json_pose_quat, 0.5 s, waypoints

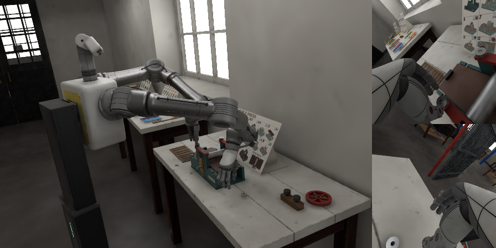R 471 -411 95, 0 0 -100, -95 -30 0, 58, tips 13 14 134, 25 88 135, 7 88 136, -12 88 131. L 543 -87 205, 0 1 -100, -58 -81 -1, 32, tips 15 -27 134, 25 -77 135, 6 -73 134, -11 -71 131. Base. Camera -387 -1289 794, 56 77 -31, 78 -61 -11
{"right": {"position": [0.471, -0.411, 0.095], "rotation": [0.003, -0.807, 0.591, 0.000], "gripper": 0.058, "thumb": [0.013, 0.014, 0.134], "index": [0.025, 0.088, 0.135], "middle": [0.007, 0.088, 0.136], "ring": [-0.012, 0.088, 0.131]}, "left": {"position": [0.543, -0.087, 0.205], "rotation": [0.003, -0.952, 0.305, 0.000], "gripper": 0.032, "thumb": [0.015, -0.027, 0.134], "index": [0.025, -0.077, 0.135], "middle": [0.006, -0.073, 0.134], "ring": [-0.011, -0.071, 0.131]}, "base": [0.000, 0.000, 0.000]}

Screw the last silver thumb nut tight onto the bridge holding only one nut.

{"right": {"position": [0.506, -0.427, 0.073], "rotation": [0.000, -0.967, 0.256, -0.002], "index": [0.025, 0.087, 0.135], "middle": [0.007, 0.088, 0.135]}, "left": {"position": [0.510, 0.043, 0.203], "rotation": [0.002, -0.956, 0.293, -0.002], "gripper": 0.038, "thumb": [0.014, -0.024, 0.134], "index": [0.025, -0.078, 0.136], "middle": [0.007, -0.078, 0.135], "ring": [-0.011, -0.079, 0.131]}}
